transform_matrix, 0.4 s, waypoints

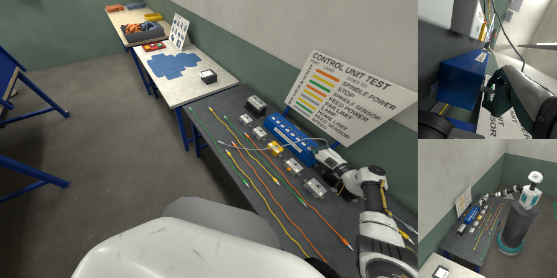R 581 -458 105, 91 -21 -35, 26 96 10, 2, tips 16 34 106, 18 58 108, 7 46 62, -10 43 56, -22 42 51. Base. Head 15 54. Camera 60 15 732, 57 15 -81, 25 -97 0
matrix: -0.313 0.259 0.914 0.581 0.178 0.961 -0.212 -0.458 -0.933 0.096 -0.346 0.105; gripper: 0.002; thumb: 0.016 0.034 0.106; index: 0.018 0.058 0.108; middle: 0.007 0.046 0.062; ring: -0.010 0.043 0.056; little: -0.022 0.042 0.051
base: 0.000 0.000 0.000
head: 0.253 0.946

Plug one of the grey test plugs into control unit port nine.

matrix: -0.320 0.262 0.911 0.577 0.184 0.960 -0.211 -0.458 -0.929 0.100 -0.355 0.092; gripper: 0.000; thumb: 0.021 0.059 0.090; index: 0.024 0.035 0.090; middle: 0.007 0.045 0.062; ring: -0.011 0.043 0.055; little: -0.021 0.042 0.051
